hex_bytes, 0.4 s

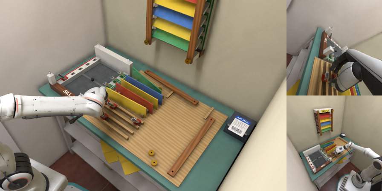R -205 926 792, 23 94 25, -43 -13 90, 27, tips 21 42 177, 34 91 178, 9 91 178, -14 57 94, -30 56 84. Base. Camera 1034, 1 72 70, 100 -2 0

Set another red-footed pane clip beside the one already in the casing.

8637E09388087EA827CCD800800800800800800800800800800800800800800800800800800
